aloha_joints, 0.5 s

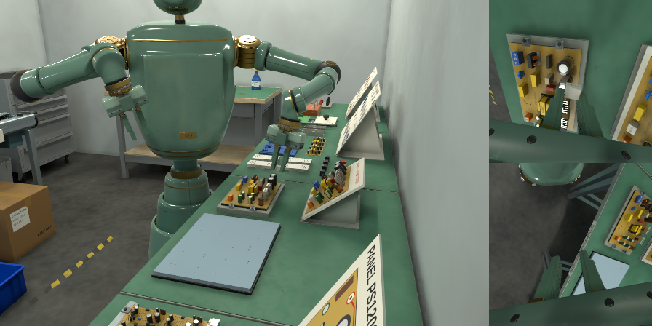R joints 74 50 -61 117 126 -110 -88, 426 -168 1028, 0 31 -95, -13 94 31, 27. L joints 74 57 -83 107 -122 86 -17, 446 238 896, 0 -22 -97, 65 74 -17, 19. Torso joints 340. Base. Camera 1541 -161 1306, -91 24 -32, 26 97 0
[1.296, 0.990, -1.455, 1.870, -2.125, 1.495, -0.289, 0.17, 1.299, 0.871, -1.067, 2.041, 2.202, -1.922, -1.539, 0.25, 0.340, 0.000, 0.000, 0.000]

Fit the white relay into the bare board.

[1.133, 1.024, -1.211, 1.980, -1.993, 1.436, 0.666, 0.13, 1.104, 0.555, -1.049, 2.037, 1.838, -1.618, -1.410, 0.25, 0.338, 0.000, 0.000, 0.000]
